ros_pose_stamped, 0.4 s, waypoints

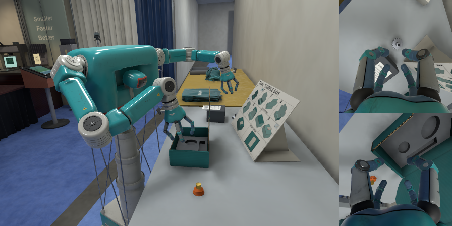R 428 -68 937, 22 18 -96, 79 54 28, 66, tips 0 -39 123, 40 0 123, 0 40 123, -39 0 123. L 400 554 975, 25 15 -96, 83 48 29, 40, tips 0 27 123, 27 0 123, 0 -27 123, -27 0 123. Base. Camera 865 -737 1319, -56 76 -34, 81 58 -5
right_pose: {position: {x: 0.4279, y: -0.0684, z: 0.9368}, orientation: {x: 0.459, y: 0.877, z: 0.130, w: 0.057}}
right_gripper: {position: 0.0658}
right_thumb: {thumb_x: 0.0000, thumb_y: -0.0394, thumb_z: 0.1231}
right_index: {index_x: 0.0398, index_y: 0.0000, index_z: 0.1233}
right_middle: {middle_x: 0.0000, middle_y: 0.0398, middle_z: 0.1233}
right_ring: {ring_x: -0.0391, ring_y: 0.0000, ring_z: 0.1234}
left_pose: {position: {x: 0.4000, y: 0.5541, z: 0.9746}, orientation: {x: 0.493, y: 0.858, z: 0.126, w: 0.071}}
left_gripper: {position: 0.0401}
left_thumb: {thumb_x: 0.0000, thumb_y: 0.0269, thumb_z: 0.1227}
left_index: {index_x: 0.0266, index_y: 0.0000, index_z: 0.1232}
left_middle: {middle_x: 0.0000, middle_y: -0.0265, middle_z: 0.1232}
left_ring: {ring_x: -0.0265, ring_y: 0.0000, ring_z: 0.1232}
base: {forward: 0.0000, left: 0.0000, turn_left: 0.000}

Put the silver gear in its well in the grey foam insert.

right_pose: {position: {x: 0.4846, y: -0.1786, z: 0.9437}, orientation: {x: 0.351, y: 0.931, z: 0.089, w: 0.048}}
right_gripper: {position: 0.0663}
right_thumb: {thumb_x: 0.0000, thumb_y: -0.0399, thumb_z: 0.1232}
right_index: {index_x: 0.0392, index_y: 0.0000, index_z: 0.1233}
right_middle: {middle_x: 0.0000, middle_y: 0.0401, middle_z: 0.1233}
right_ring: {ring_x: -0.0394, ring_y: 0.0000, ring_z: 0.1235}
left_pose: {position: {x: 0.4270, y: 0.5513, z: 0.8904}, orientation: {x: 0.614, y: 0.789, z: 0.027, w: 0.019}}
left_gripper: {position: 0.0398}
left_index: {index_x: 0.0263, index_y: 0.0000, index_z: 0.1227}
left_middle: {middle_x: 0.0000, middle_y: -0.0263, middle_z: 0.1227}
left_ring: {ring_x: -0.0262, ring_y: 0.0000, ring_z: 0.1227}
